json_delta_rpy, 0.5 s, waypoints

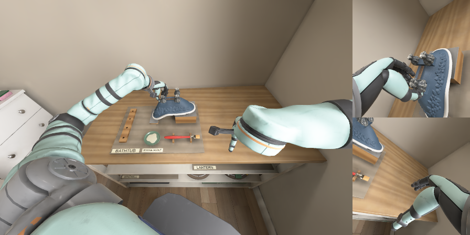R 404 -19 227, 0 0 -100, 100 0 0, 81, tips 13 -10 103, 18 89 104, 3 90 105. L 521 341 198, 10 2 -100, -98 15 -9, 35, tips 13 -15 104, 18 -63 105, 3 -64 105. Base. Head 27 42. Camera 135 40 581, 57 34 -75, 45 -89 -6

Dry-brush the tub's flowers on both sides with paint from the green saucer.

{"right": {"position": {"x": -0.1, "y": -0.5, "z": 0.5}, "rotation": {"roll": 0.1, "pitch": 0.0, "yaw": 0.0}}, "left": {"position": {"x": -48.9, "y": -58.4, "z": 10.0}, "rotation": {"roll": 1.5, "pitch": 2.5, "yaw": 13.8}, "thumb": {"thumb_x": 0.1, "thumb_y": 0.3, "thumb_z": 0.0}, "index": {"index_x": 0.0, "index_y": -0.4, "index_z": 0.0}, "middle": {"middle_x": 0.0, "middle_y": -0.5, "middle_z": -0.1}}, "base": {"forward": -0.2, "left": 0.6, "turn_left": -0.1}, "head": {"pan": -0.2, "tilt": 0.0}}
